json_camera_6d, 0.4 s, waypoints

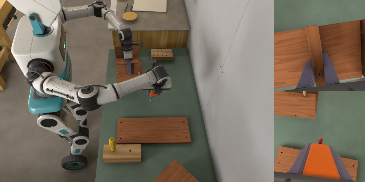R 85 11 1214, -5 31 95, 100 -3 6, 42. L -46 -114 1459, 6 79 61, 10 61 -79, 18. Base. Camera 1180, -1 -62 -78
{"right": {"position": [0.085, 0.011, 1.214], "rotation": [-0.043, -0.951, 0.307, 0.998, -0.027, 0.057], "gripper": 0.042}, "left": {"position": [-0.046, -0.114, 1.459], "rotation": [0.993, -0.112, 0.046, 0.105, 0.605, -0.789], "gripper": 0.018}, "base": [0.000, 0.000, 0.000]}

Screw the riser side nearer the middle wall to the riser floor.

{"right": {"position": [0.054, 0.037, 1.215], "rotation": [0.220, -0.975, -0.013, 0.971, 0.218, 0.094], "gripper": 0.032}, "left": {"position": [-0.050, -0.119, 1.459], "rotation": [0.989, -0.132, 0.067, 0.130, 0.565, -0.815], "gripper": 0.000}, "base": [0.000, 0.000, 0.000]}
